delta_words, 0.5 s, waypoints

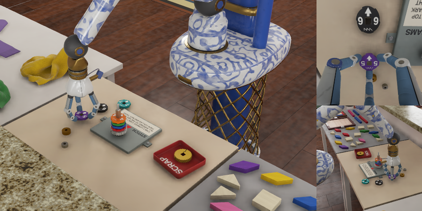R -242 949 1333, -1 100 0, 33 0 -95, 42, tips 0 -29 146, 25 14 146, -25 14 146. Base. Camera 980, 1 56 83, 100 -2 0

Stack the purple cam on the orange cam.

R right 43 up 84 near 26 tipaway 0 close 15t500515495i481490492m518489492 B500500500
